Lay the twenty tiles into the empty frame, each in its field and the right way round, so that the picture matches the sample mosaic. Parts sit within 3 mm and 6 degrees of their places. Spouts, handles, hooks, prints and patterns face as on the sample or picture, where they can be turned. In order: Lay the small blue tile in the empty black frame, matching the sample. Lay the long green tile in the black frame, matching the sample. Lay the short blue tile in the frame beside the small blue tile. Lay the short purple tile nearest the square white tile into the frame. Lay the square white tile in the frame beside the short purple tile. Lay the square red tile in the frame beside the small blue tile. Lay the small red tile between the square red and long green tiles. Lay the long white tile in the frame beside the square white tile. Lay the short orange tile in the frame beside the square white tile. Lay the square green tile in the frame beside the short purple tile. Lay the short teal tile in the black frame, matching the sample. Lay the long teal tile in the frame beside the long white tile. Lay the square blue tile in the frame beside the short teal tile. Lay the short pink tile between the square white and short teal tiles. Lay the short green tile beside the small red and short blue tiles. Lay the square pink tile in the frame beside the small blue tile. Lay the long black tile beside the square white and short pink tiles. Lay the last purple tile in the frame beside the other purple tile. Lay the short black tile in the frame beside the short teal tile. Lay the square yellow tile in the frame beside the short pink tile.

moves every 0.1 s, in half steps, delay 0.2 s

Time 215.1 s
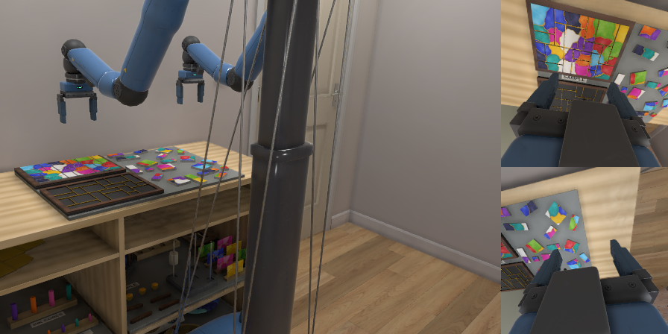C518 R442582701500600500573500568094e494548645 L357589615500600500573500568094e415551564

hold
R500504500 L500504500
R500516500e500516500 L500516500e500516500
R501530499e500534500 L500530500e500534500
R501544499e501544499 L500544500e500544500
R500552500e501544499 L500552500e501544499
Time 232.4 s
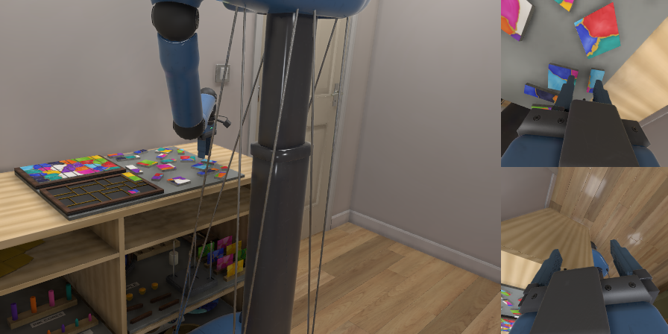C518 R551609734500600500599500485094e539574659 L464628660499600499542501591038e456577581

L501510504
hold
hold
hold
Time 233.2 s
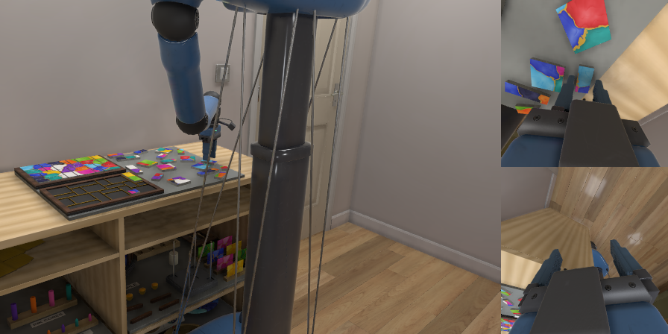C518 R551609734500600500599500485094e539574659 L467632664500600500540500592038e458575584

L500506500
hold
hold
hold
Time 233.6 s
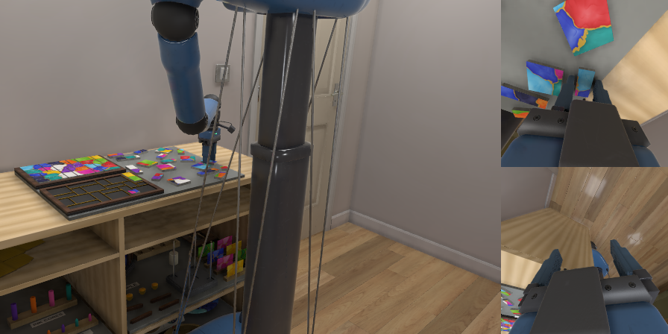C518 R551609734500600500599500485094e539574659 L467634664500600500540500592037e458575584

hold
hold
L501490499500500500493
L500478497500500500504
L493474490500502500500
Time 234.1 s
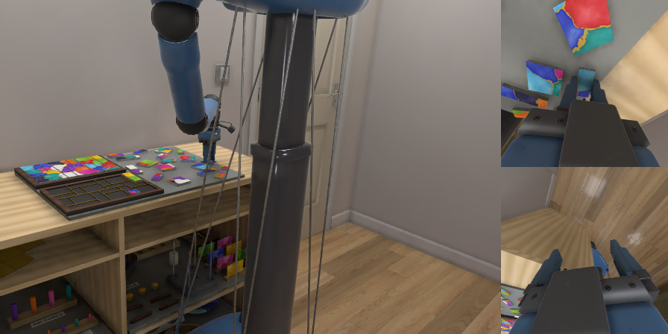C518 R551609734500600500599500485094e539574659 L467634663500600500540500592028e458575584

L483474477500504500500
L471476456500506500500
L457480436500508500500
L444488413500510500500
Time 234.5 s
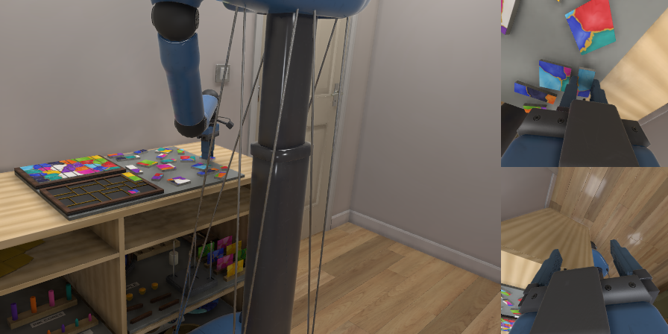C518 R551609734500600500599500485094e539574659 L464628660500600500542500591028e457577582

L434494400499512501500
L431498394499514501500
L430500395499514501500
L430500395499514501500
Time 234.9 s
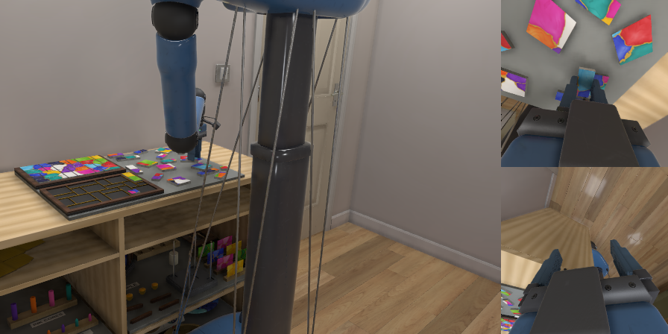C518 R551609734500600500599500485094e539574659 L452626641500600501549499587028e452585565

L431500394499514501500
L431502394497514500500
L428502394497514500500
L430500395500514500500
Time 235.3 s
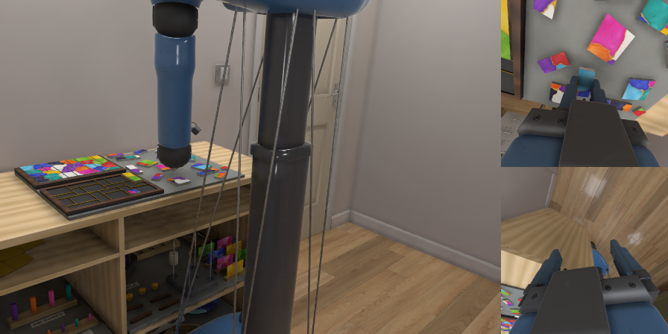C518 R551609734500600500599500485094e539574659 L437626618500600501558500581028e450591545

L430500395500514500500
L430502393499514501500
L431502397497512503500
L439504408497512503500
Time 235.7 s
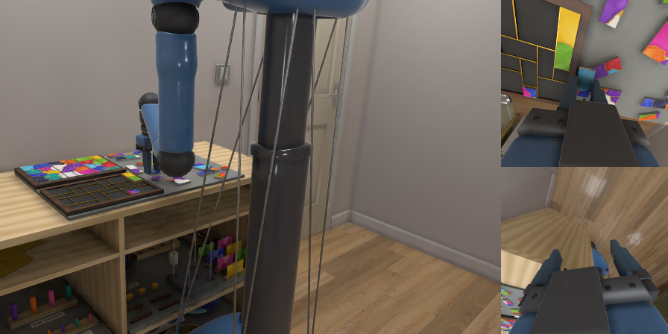C518 R551609734500600500599500485094e539574659 L421626595501600501567499575028e454592528

L449504424499510501500
L464506448499506501500
L477506470499504501500
L489510486
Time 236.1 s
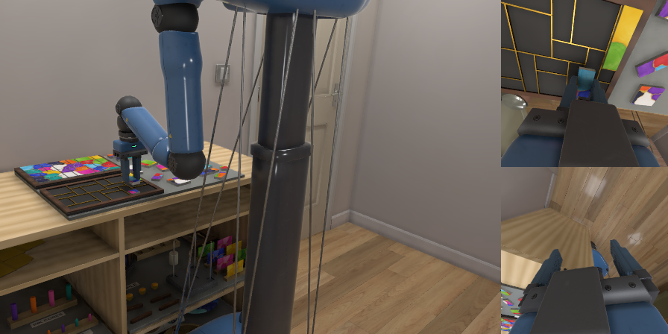C518 R551609734500600500599500485094e539574659 L410626576501600500572499569028e462590521

L496510496
L500506500
hold
hold
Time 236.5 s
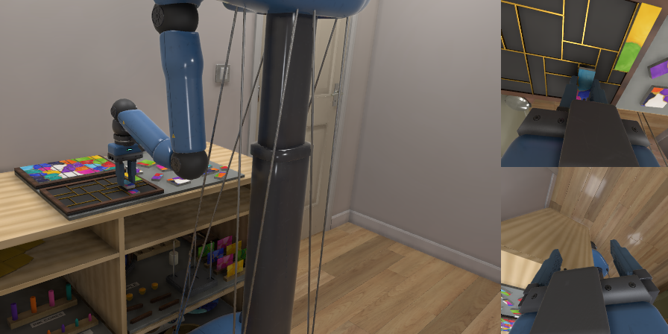C518 R551609734500600500599500485094e539574659 L407628574500600500573500568028e464590521

hold
L500506500
L500514500
L500516500
L500512500501502501511
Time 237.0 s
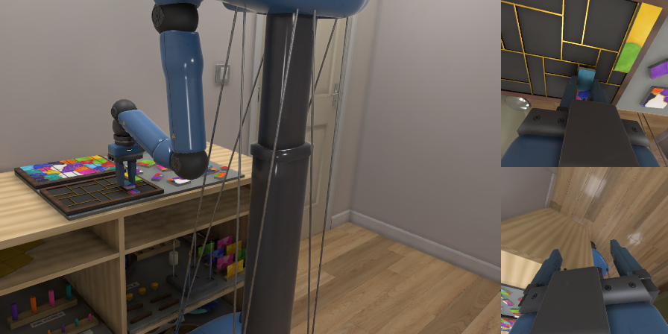C518 R551609734500600500599500485094e539574659 L408629574500600500573500568028e464590521

L500506500
L500502500500500500500
hold
hold
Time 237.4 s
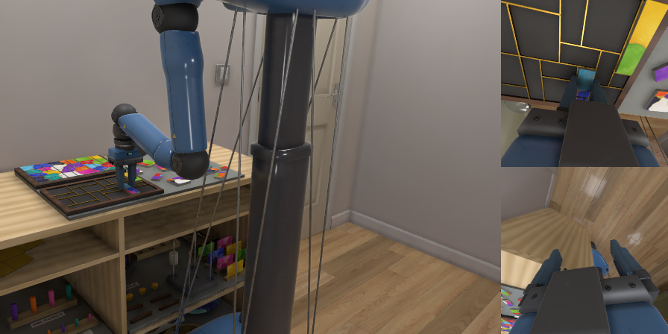C518 R551609734500600500599500485094e539574659 L407632574500600500574500568028e465590520

hold
L499498499
L499492499
L501484501
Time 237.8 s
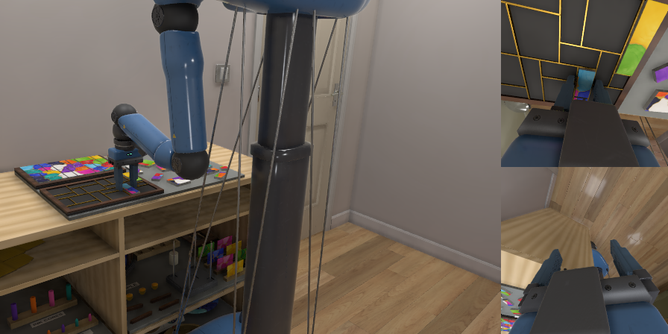C518 R551609734500600500599500485094e539574659 L407632574500600500574500568039e464590520

L505480511500494500500
L514480526500484500531
L526484547500470500500
L535486571500458500500
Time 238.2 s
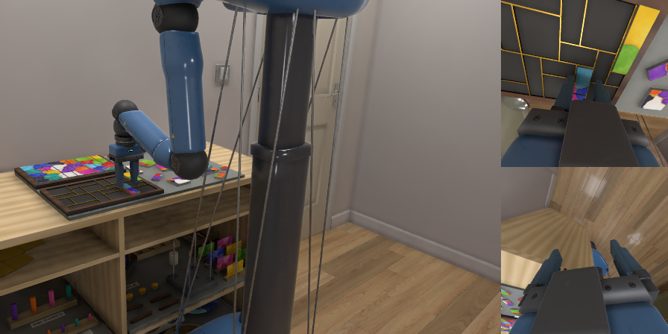C518 R551609734500600500599500485094e539574659 L408629576500600500571500570039e463590521

L546492594501446499500
L553500607501438499500
L552506600501440499500
L544508583501450499500
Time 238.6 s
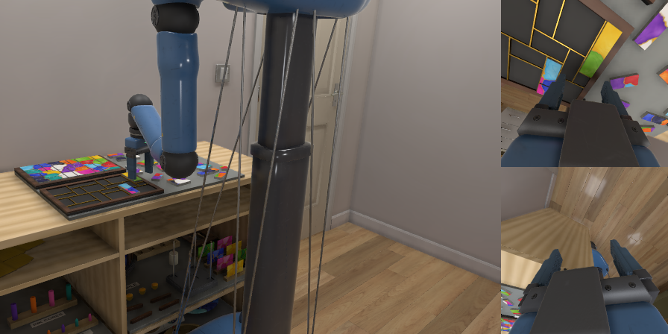C518 R551609734500600500599500485094e539574659 L417626593500600500543500590070e456591525

L530508557501466499500
L518510536501480499500
L508512517501490499500
L503510503
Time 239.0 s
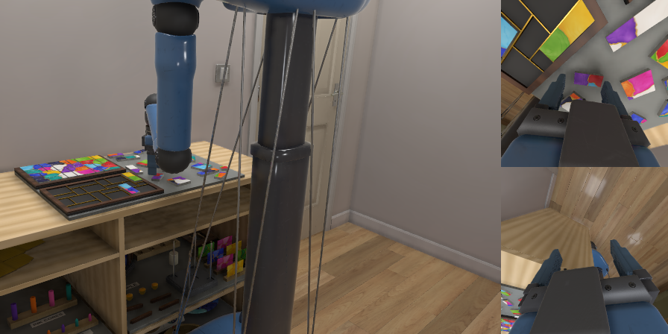C518 R551609734500600500599500485094e539574659 L425628609500600500512500599070e451592535

L500506500
hold
hold
hold
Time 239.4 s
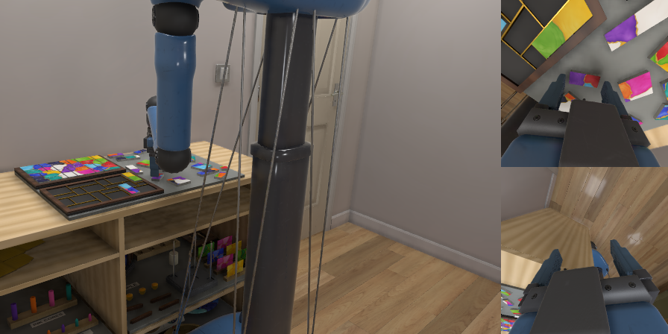C518 R551609734500600500599500485094e539574659 L426630610500600500509500600070e450592536

L499508499
L499518499
L501518499
L501512499500500500484
L500506500
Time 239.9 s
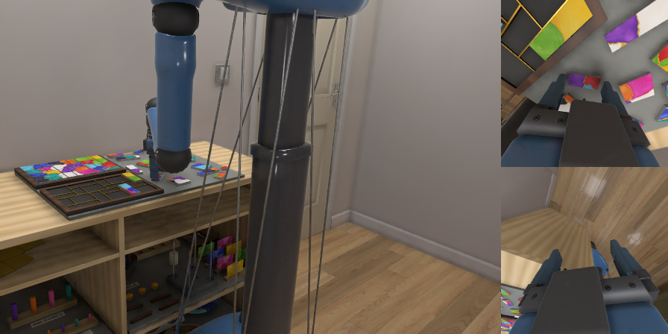C518 R551609734500600500599500485094e539574659 L426632610500600500509500600070e451592536

L500502500
L500500500
hold
hold
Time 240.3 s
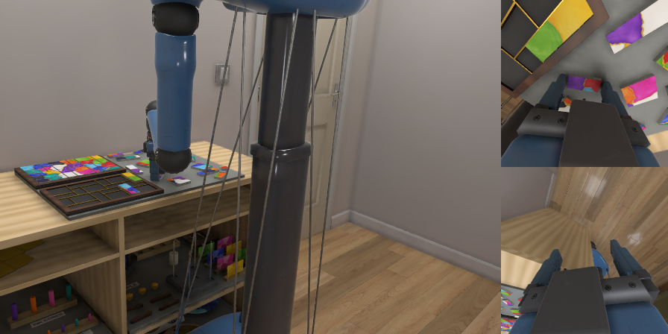C518 R551609734500600500599500485094e539574659 L426634610500600500509500600068e451592536

L500498500
L500488500500500500493
L499478499500500500504
L493474493500504500500
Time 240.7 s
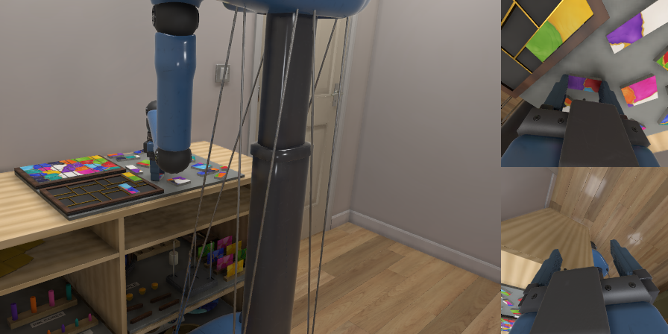C518 R551609734500600500599500485094e539574659 L426634610500600500509500600060e451592536

L485474484500510500500
L471476470500522500500
L457482455500532500500
L443488441499540501500
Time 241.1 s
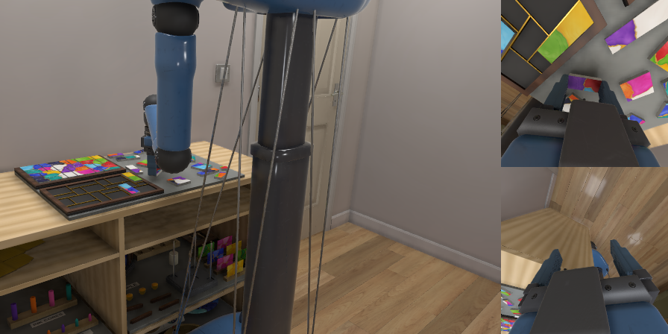C518 R551609734500600500599500485094e539574659 L423628607500600500515500599060e451592536

L435494432499546501500
L431498428499550501500
L432500429499550501500
L440502438499544501500
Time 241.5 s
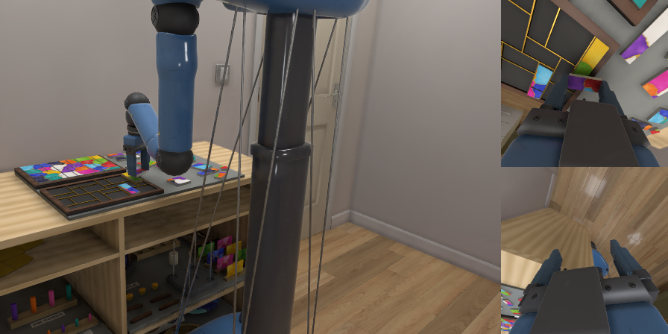C518 R551609734500600500599500485094e539574659 L410626594501600500545499589060e452592531

L450504448499536501500
L465504464499526501500
L479506478500516500500
L490508490
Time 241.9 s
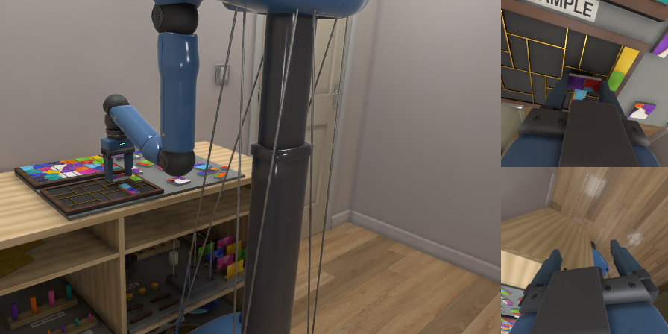C518 R551609734500600500599500485094e539574659 L398627582500600500570500571060e454592530

L497508497
L499506501
hold
hold
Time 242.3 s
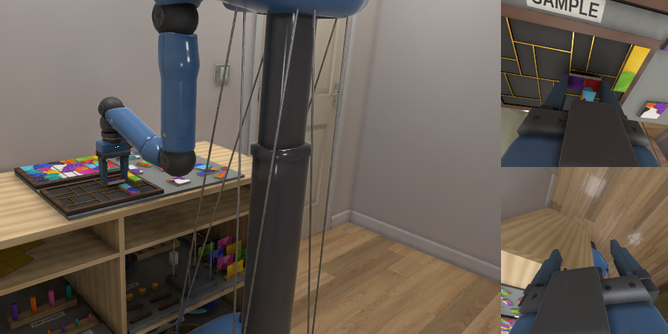C518 R551609734500600500599500485094e539574659 L396628580501600500573500568060e455592530

hold
L501506499
L501512499
L501514499
L500512500501500501510
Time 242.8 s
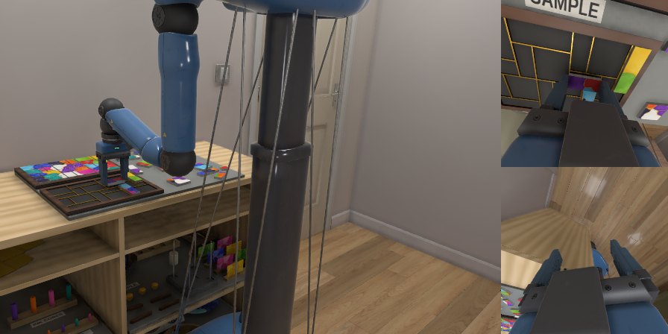C518 R551609734500600500599500485094e539574659 L396630580500600500573500568060e455592530

L500508500
hold
hold
L500498500
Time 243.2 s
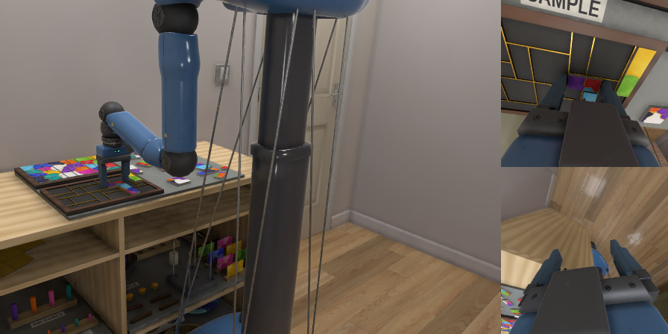C518 R551609734500600500599500485094e539574659 L396632580500600500573500568070e456592529

L500492500
L501484501
L511480506
L527480510
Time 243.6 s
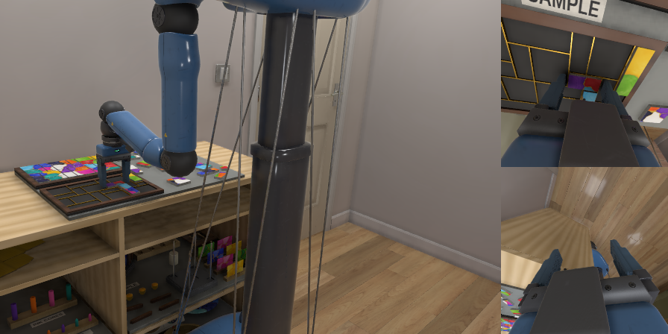C518 R551609734500600500599500485094e539574659 L397631580500600501573500568070e456592529

L551484521499498499500
L572486531
L594490543500496500500
L609496550500494500500
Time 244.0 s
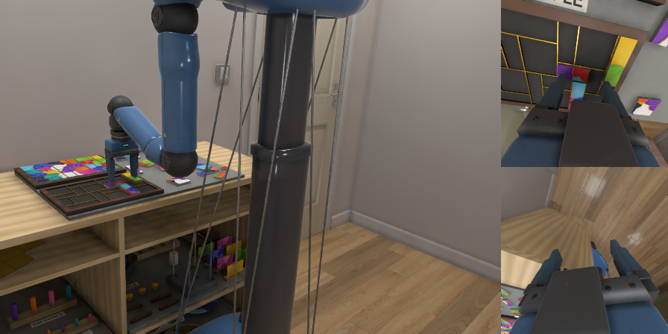C518 R551609734500600500599500485094e539574659 L405627583500600500573500569070e456591528

L616500552
L615504553501496499500
L602508546501496499500
L584510538501496499500
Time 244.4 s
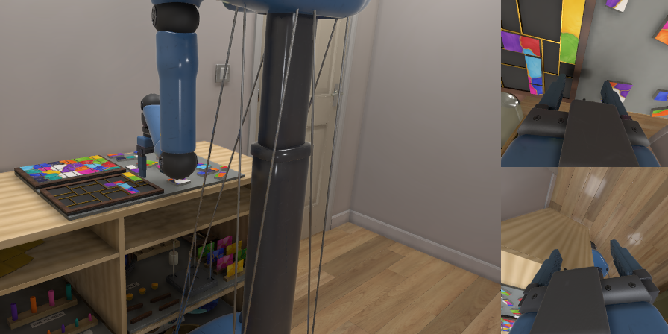C518 R551609734500600500599500485094e539574659 L428626594499600499571501571070e456591523

L559510527
L536510518
L517512509
L504510501
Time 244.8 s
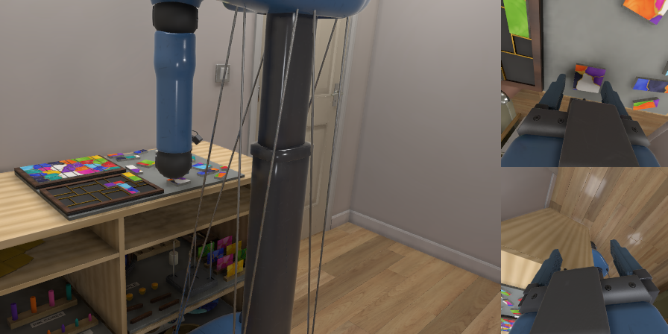C518 R551609734500600500599500485094e539574659 L444628601499600500569501572070e453591525

L500506500
hold
L500500500
hold
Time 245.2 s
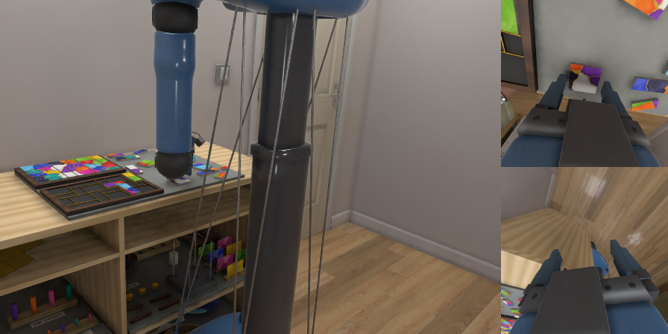C518 R551609734500600500599500485094e539574659 L445630602500600500569500572070e452591525

L500502500
L499508499500498500500
L499516499
L500518500
L500514500500500500485
hold
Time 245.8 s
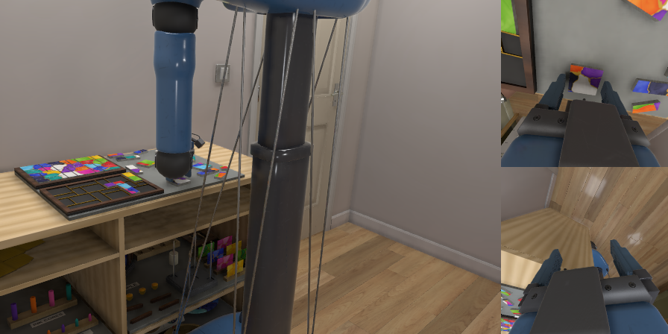C518 R551609734500600500599500485094e539574659 L445632602500600500568500573070e453591524

hold
hold
hold
hold
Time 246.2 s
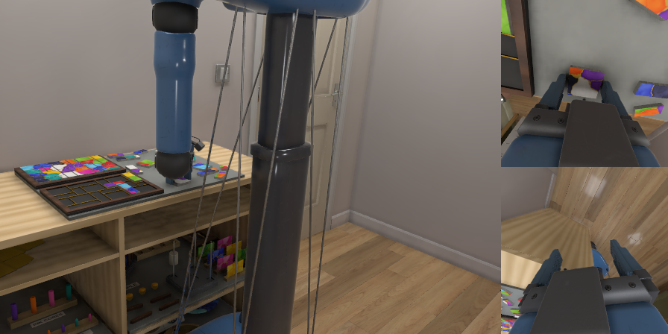C518 R551609734500600500599500485094e539574659 L445634602500600500568500573065e453591524

L500498500
L500488500500500500493
L500478500500502500504
L492474494500508500500
L479474490500516500500
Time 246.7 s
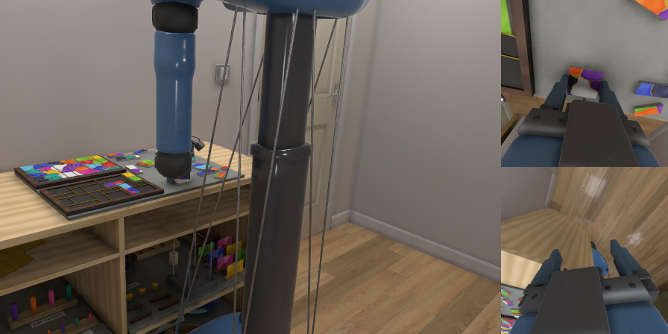C518 R551609734500600500599500485094e539574659 L445633602500600500568500573060e453591524

L458476479500530500500
L438480471500544500500
L420488460500560500500
L407494456499570501500
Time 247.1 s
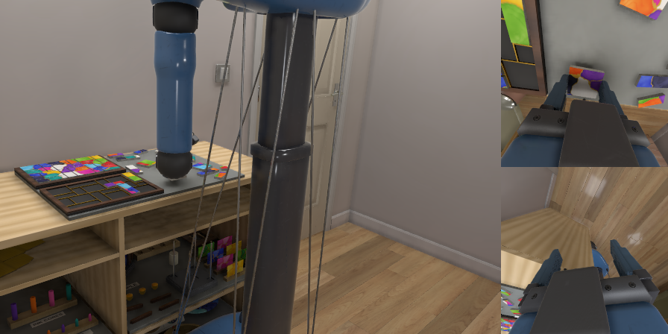C518 R551609734500600500599500485094e539574659 L440628600500600500577500563060e453591524

L402498453499574501500
L399498453500574503500
L399498453500574503500
L400500451499574501500
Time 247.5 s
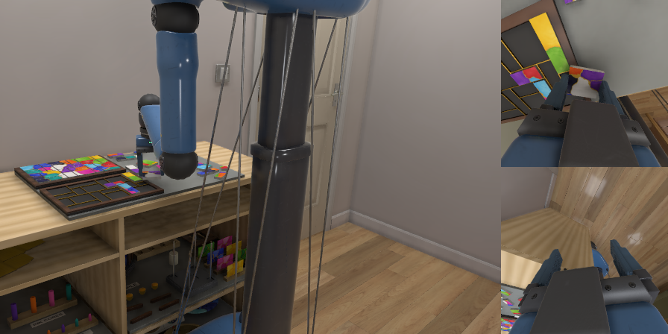C518 R551609734500600500599500485094e539574659 L421626590501600500598499519060e457591523

L400500451499574501500
L402502453500572503500
L413502459500564503500
L428502466499554501500
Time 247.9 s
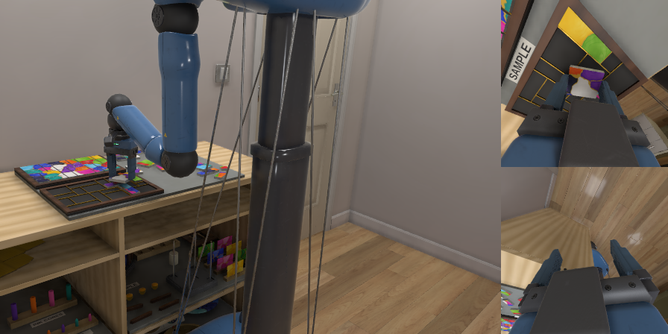C518 R551609734500600500599500485094e539574659 L400626580501600500593499464060e456592529

L450504476499538501500
L469504485499522501500
L486506494499512501500
L496508499
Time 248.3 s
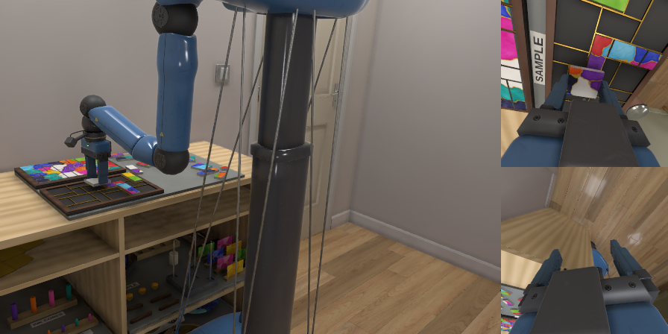C518 R551609734500600500599500485094e539574659 L384627573501600500572500430060e450592534

L500506500
hold
hold
L500506500
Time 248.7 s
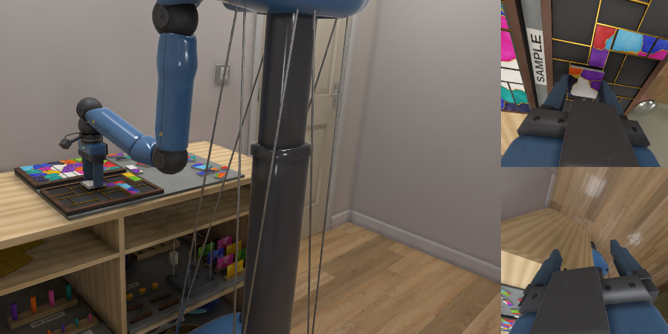C518 R551609734500600500599500485094e539574659 L382628572500600500568500426060e449592534

L500514500
L500514500
L500512500501498501510
hold
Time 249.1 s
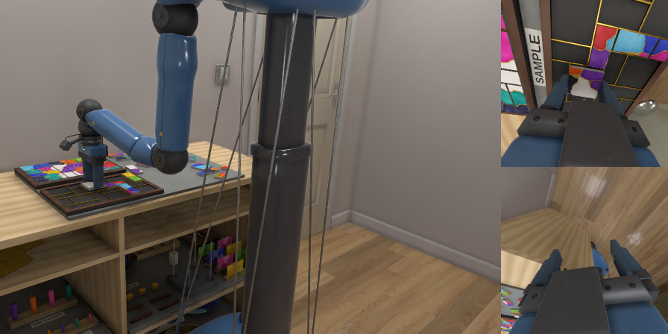C518 R551609734500600500599500485094e539574659 L382630572500600500568499427060e449592534

L501502499500500500500
L500500500
hold
L500492500
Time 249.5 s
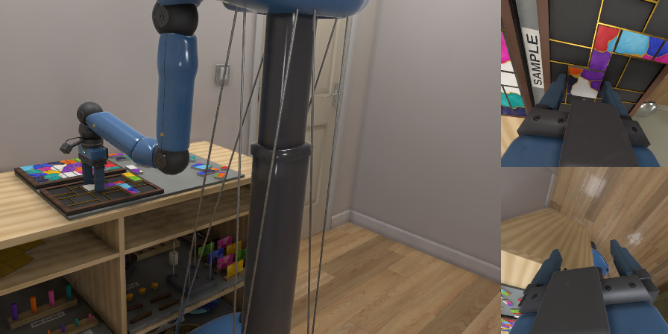C518 R551609734500600500599500485094e539574659 L382632572500600500568500427070e450592533

L501484501
L507480510500498500500
L512480521500494500500
L526482542500488500500
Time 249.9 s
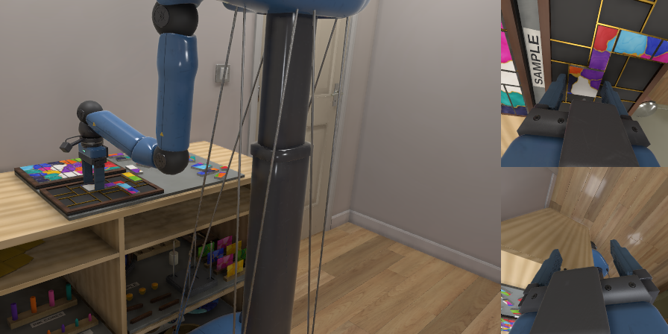C518 R551609734500600500599500485094e539574659 L382630572500600500568500427070e450592534

L540486562500482500500
L554490582500476500500
L562494593501474499500
L565498599501472499500
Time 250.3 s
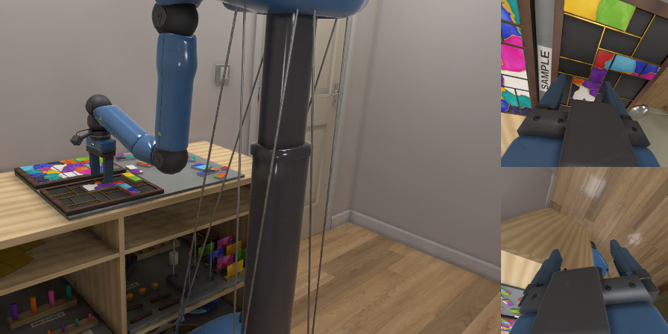C518 R551609734500600500599500485094e539574659 L388627581499600500574500433070e449592535

L565500602501472499500
L566500603501472499500
L566500600501470499500
L565500602501470499500
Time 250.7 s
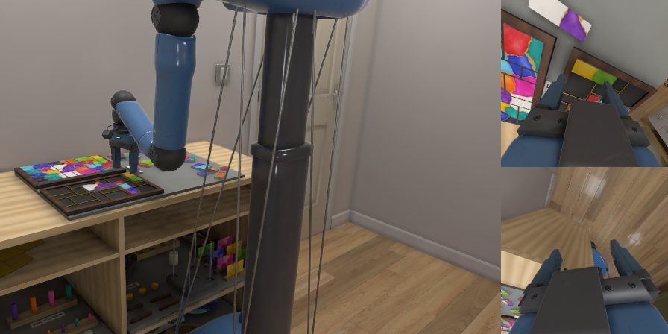C518 R551609734500600500599500485094e539574659 L402626602499600500586500450070e446591540

L565500602501472499500
L566500603501472499500
L565500602501470499500
L565498602501470499500
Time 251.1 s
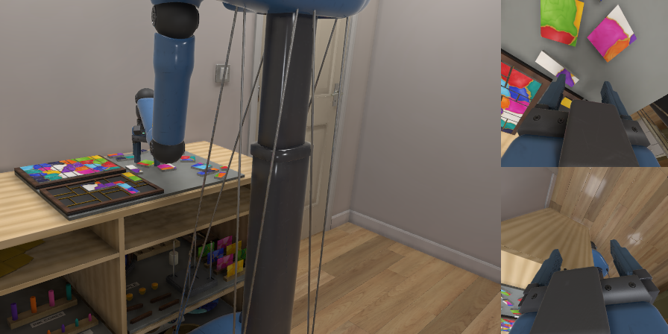C518 R551609734500600500599500485094e539574659 L416626624500600500595500470070e444589553

L565500602501472499500
L565502602500472500500
L563502600500472500500
L556504587503476500500
